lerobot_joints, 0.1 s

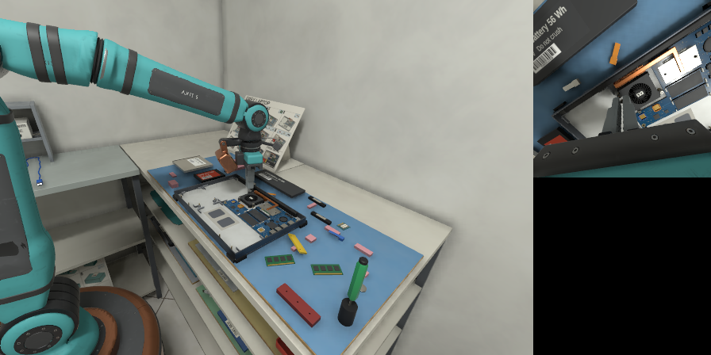R joints -5 0 110 -1 70 -166, 641 44 64, 0 -1 -100, -16 -99 1, 5. Camera 328 -593 431, 46 78 -43, 87 -49 5
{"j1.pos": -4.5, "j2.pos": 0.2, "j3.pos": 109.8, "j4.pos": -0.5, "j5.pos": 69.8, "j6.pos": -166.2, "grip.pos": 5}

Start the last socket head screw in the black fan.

{"j1.pos": -5.0, "j2.pos": 0.5, "j3.pos": 109.9, "j4.pos": -0.2, "j5.pos": 69.2, "j6.pos": -165.7, "grip.pos": 0}
